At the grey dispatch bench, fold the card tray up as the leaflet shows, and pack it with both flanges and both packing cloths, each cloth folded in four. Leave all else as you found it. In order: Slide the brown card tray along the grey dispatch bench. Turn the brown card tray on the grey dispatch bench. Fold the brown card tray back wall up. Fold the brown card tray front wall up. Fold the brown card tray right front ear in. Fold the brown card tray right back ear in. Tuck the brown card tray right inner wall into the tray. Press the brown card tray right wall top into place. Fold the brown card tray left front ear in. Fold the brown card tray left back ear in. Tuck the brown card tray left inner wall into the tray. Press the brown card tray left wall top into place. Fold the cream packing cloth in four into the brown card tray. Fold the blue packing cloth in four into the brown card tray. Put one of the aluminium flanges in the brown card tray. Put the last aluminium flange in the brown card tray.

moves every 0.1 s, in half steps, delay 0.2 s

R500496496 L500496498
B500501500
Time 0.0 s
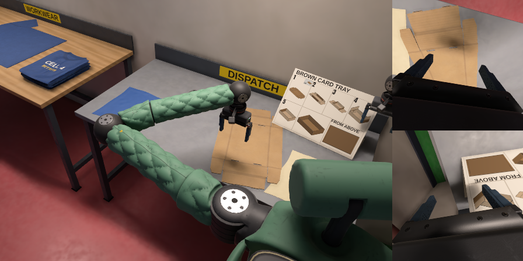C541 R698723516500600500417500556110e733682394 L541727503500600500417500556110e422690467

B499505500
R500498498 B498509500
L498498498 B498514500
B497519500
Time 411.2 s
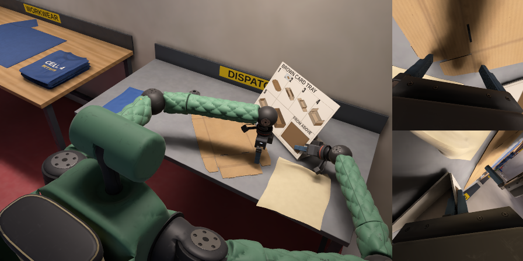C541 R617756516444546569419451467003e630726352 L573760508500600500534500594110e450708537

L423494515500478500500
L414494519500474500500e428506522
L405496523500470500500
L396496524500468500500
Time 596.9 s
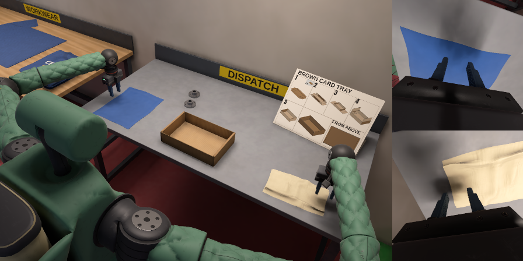C541 R629757448500600499411500545044e595703326 L390753617500600500552501586045e289699540

R502516496
R501522494503500501500
R503524493
R503522493501498502500
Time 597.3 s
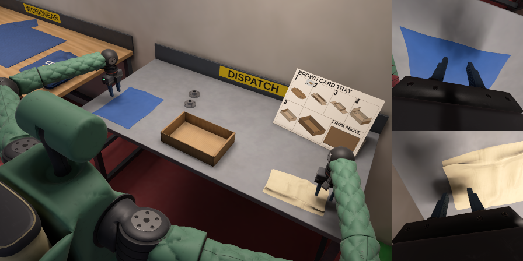C541 R629760448500600499411500545044e595703326 L390753617500600500552501586045e289699540

R501518494
R501512497
R499504498
hold
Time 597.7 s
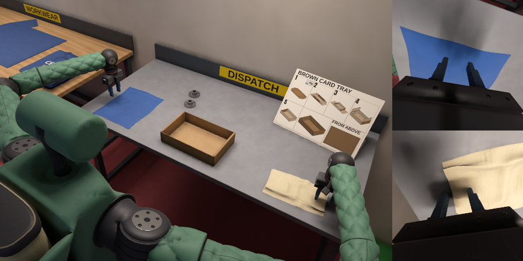C541 R630765447499600500410499544044e595704325 L390753617500600500552500586045e289699540

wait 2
R499498498
R499502498
R499504498
R499504498
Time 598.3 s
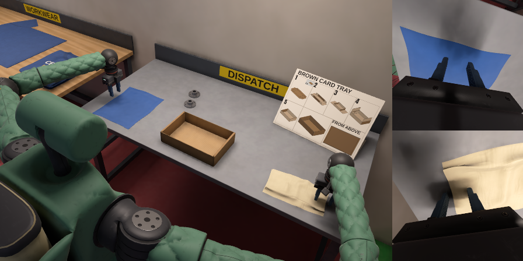C541 R630765447499600500410499544044e594704325 L390753617500600500552500586045e289699540

R499504498
R499506498
R497506499
R494506502
R488506503
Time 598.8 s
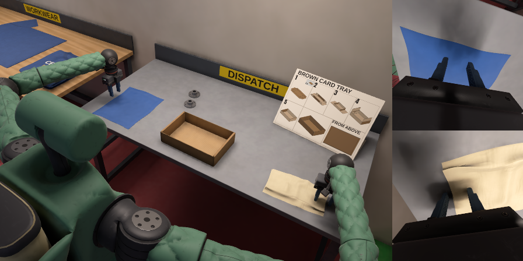C541 R630766447498600501410498544044e594704325 L390753617500600500552500586045e289699540

R486506504
R486504504500500500500
R484504506
R486504504
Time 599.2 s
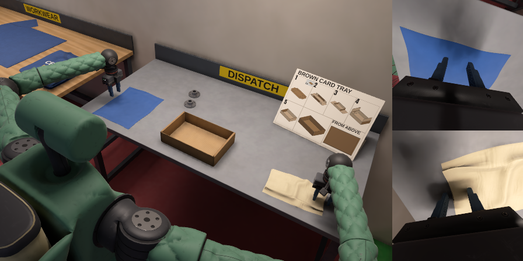C541 R628766447498600501410498544044e595705325 L390753617500600500552501586045e290699540

R489504502
hold
R496504501
hold
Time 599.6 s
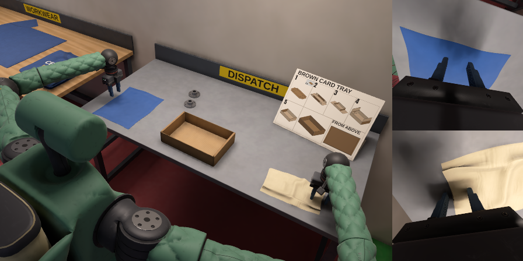C541 R626766449498600501410498544044e595705325 L390753617500600500552501586045e290699540

hold
hold
R497504499499500498494
R494504499
R493504500500500500493
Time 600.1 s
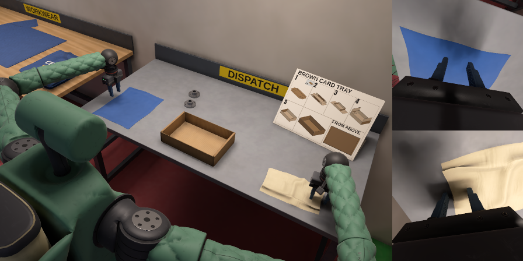C541 R626766449498600501410498544044e595705326 L390753617500600500552500586045e289699540

R491504501
R492504503500500500493
R492506503
R494506502499500498495
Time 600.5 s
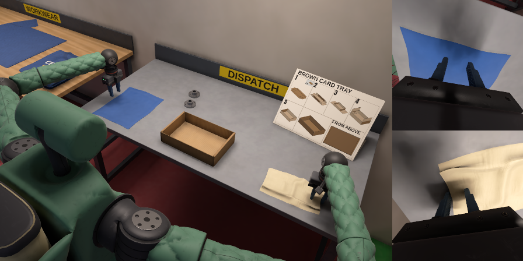C541 R625766449498600501410498544032e595705326 L390753617500600500552501586045e289699540

R493506500
R493506500500500500494
R491506501
R491506501500500500493
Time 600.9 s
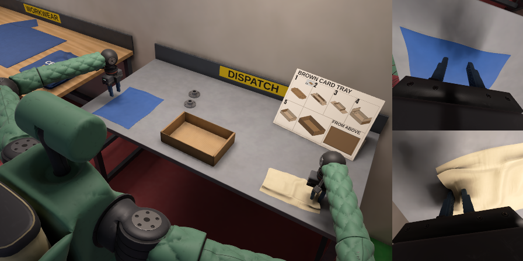C541 R623766450498600501410498544020e595705326 L390753617500600500552500586045e290699540

R491504501500500500493
R493504500
R491506501
hold
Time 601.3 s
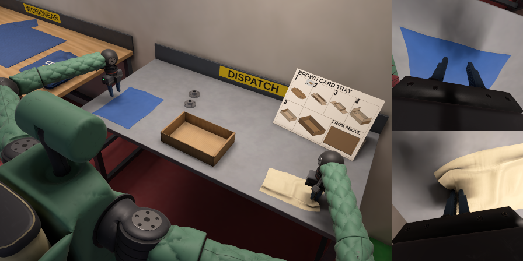C541 R622766451498600501410498545007e595705326 L390753617500600500552501586045e290699540

R494504499
hold
hold
hold
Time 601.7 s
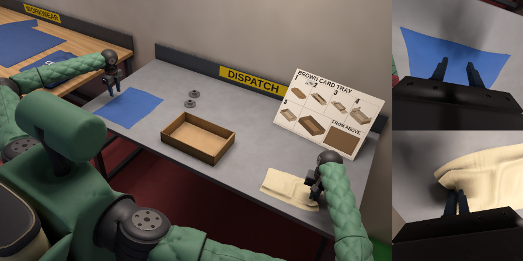C541 R621766451498600501410498545007e595705327 L390753617500600500552500586045e290699540

R499502498
R499496498
R498490497
R498482497
R498474497499500498500
R497470499
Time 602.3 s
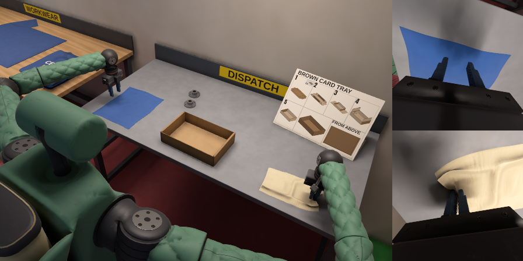C541 R621765451498600501410498544006e595705327 L390753617500600500552501586045e289699540

R496470501
R493468500
R491464501499500498500
R492462503
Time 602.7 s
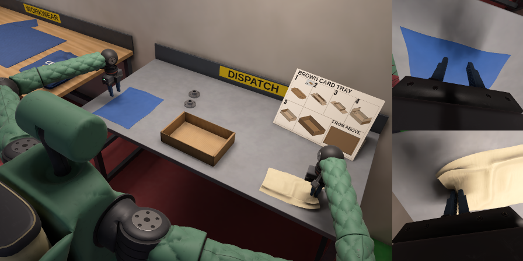C541 R620759451499600500410499544006e595704327 L390753617500600500552500586045e289699540

R492466503
R494476502
hold
hold
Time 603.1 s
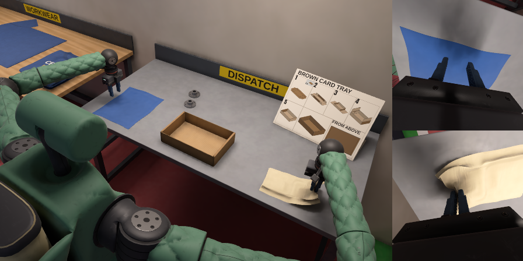C541 R619753452500600500410500544006e595703327 L390753617500600500552501586045e289699540

R499498498
R499498498501500497500
hold
R499496498500500500500
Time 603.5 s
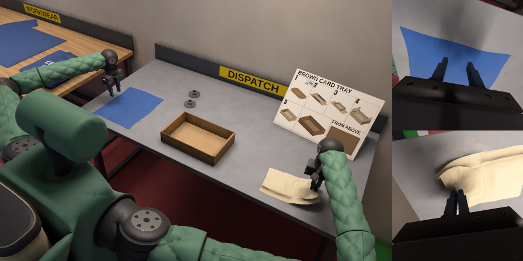C541 R619752452500600500410500544006e595703328 L390753617500600500552501586045e289699540

R499496498
R499496498
R493486500
R486472504
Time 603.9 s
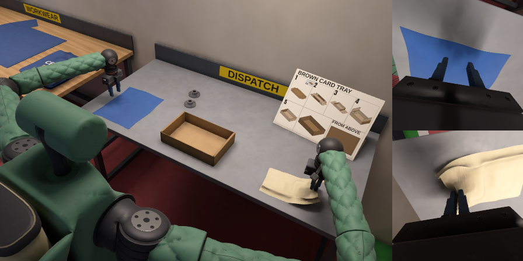C541 R619752452500600500410500544006e595703327 L390753617500600500552500586045e289699540

R478460510
R470450513e506492523
R467446515e507486529
R467448515e507490529
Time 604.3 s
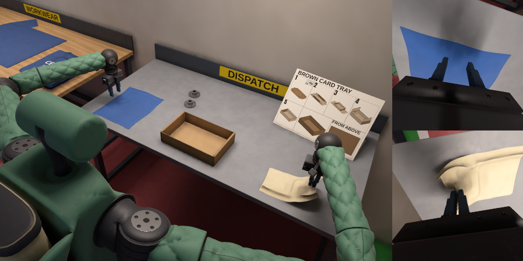C541 R615746454500600500410500544006e596702328 L390753617500600500552501586045e289699540

R465448516e507498532
R465450516
R464454515
R464456515
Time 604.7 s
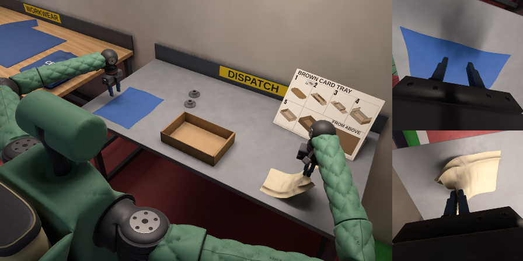C541 R608735457500600500410500544006e597699332 L390753617500600500552500586045e289699540

R461454517
R458454516
R460458515
R459458518
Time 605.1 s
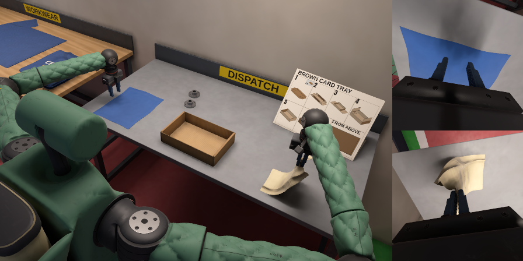C541 R600726461500600500410500544006e598698337 L390753617500600500552501586045e289699540

R458460521
R460460522
R460460522e505488547
R459460525500502500500
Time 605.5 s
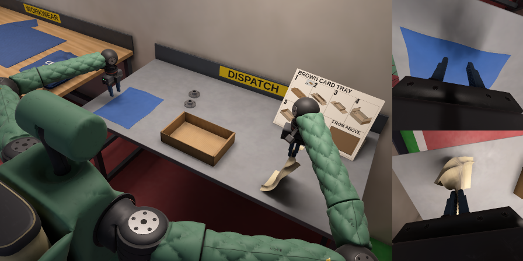C541 R591717466500600500410500544006e598697343 L390753617500600500552501586045e289699540

R460462527e504484553
R460464530500504500500e505470550
R460466529e501470548
R460466530501504502500e500468550
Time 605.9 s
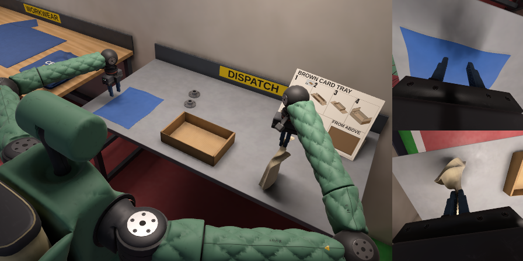C541 R583710472501600499411501545006e599693351 L390753617500600500552501586045e289699540

R460470530e499466549
R459468532500502500500e498468552
R459470532500504500500e497472553
R457470536e495462554
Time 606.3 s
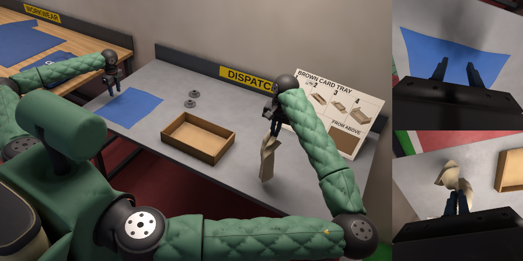C541 R574703479500600500412500548006e599685359 L390753617500600500552500586045e289699540

R457470533502502499500e494464552
R457472533502502499500e493474555
R457478533501504502500e492478556
R458478535e490466553
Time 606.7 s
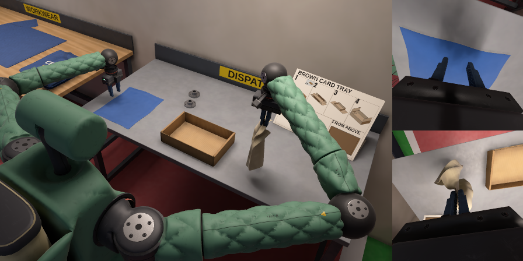C541 R565697487501600500413501550006e599677369 L390753617500600499552501586045e289699540

R457480533500502500500e488466554
R456482535e487476559
R456488535500504500500
R456492535
